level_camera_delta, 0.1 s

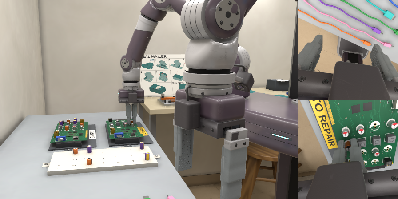R -69 291 1069, 0 100 0, -98 0 -20, 11. L 82 187 385, 0 100 0, -48 0 88, 94. Base. Camera 319, 0 19 98, 100 0 0

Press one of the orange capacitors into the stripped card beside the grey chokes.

R500500500500500500489 L500500500500500500500 B500500500
